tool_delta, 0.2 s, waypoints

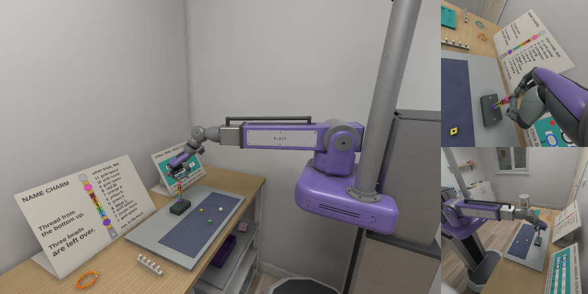R -189 428 854, 2 100 -1, -95 1 -30, 0, tips 18 35 104, 19 60 104, 7 32 70, -8 29 65, -16 31 56. Camera 1398, 0 30 95, 100 0 0

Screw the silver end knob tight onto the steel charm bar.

R501499499499499562500t502513492i503487492m500500501r500500498l500500501
